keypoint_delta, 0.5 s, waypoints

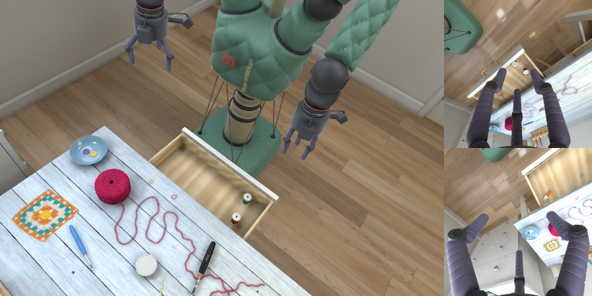R -115 571 686, 0 100 0, 78 0 -62, 102. L 295 655 483, 1 99 -10, 63 -9 -77, 49. Camera 956, 11 81 58, 99 -13 0

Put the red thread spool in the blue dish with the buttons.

R450500559497500502504500496 L445600495441465428514500441
